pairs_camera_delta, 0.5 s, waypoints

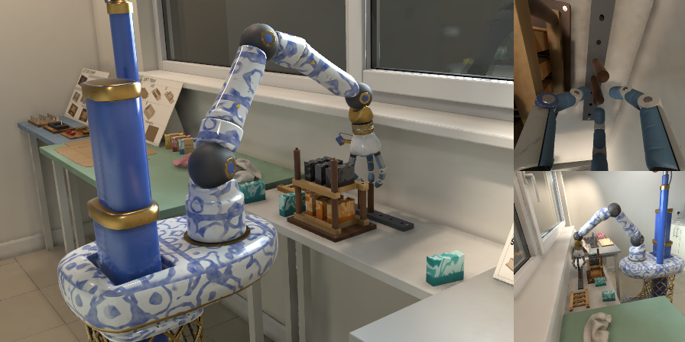R 322 29 1740, 18 92 34, 96 -24 15, 35, tips 0 -26 146, 22 13 146, -21 13 146. Base. Camera 627, -5 -96 -27

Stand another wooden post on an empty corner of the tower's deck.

position x=+1 y=+18 z=+5 rotation rx=+0.1 ry=+0.0 rz=-0.1 grip=-11 thumb thumb_x=+0 thumb_y=+7 thumb_z=+0 index index_x=-5 index_y=-3 index_z=+0 middle middle_x=+5 middle_y=-3 middle_z=+0 | base forward=+0 left=+0 turn_left=+0.0
